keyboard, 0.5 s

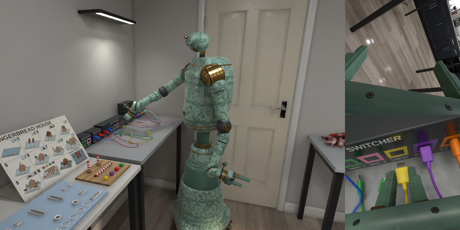R -400 528 1656, -61 77 19, 29 0 96, 20. L 445 746 1171, 94 32 -14, 14 -72 -68, 110. Base. Camera 1437, 0 26 97, 100 -1 0

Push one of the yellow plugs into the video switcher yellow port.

R> a11 r5 w1 x20
